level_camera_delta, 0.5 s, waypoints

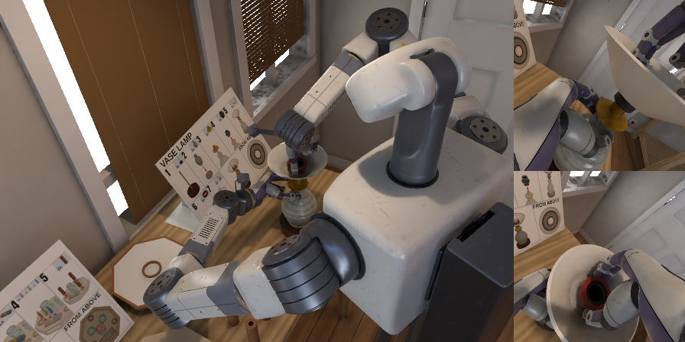R 38 809 907, -1 100 1, 23 -1 97, 50, tips 15 13 124, 23 79 126, 6 78 125, -10 43 56, -22 41 51. L 33 908 907, 95 31 -3, -3 0 -100, 36, tips 14 -20 124, 24 -69 126, 6 -73 126, -10 -43 56, -22 -42 51. Base. Camera 1066, -6 67 74, 100 9 0

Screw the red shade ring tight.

R499498500500400499513t500494500i501507500m500508500r500498508l501498506 L500500500499500500485t505474493i499512497m499512497r500500500l501501500 B500500500
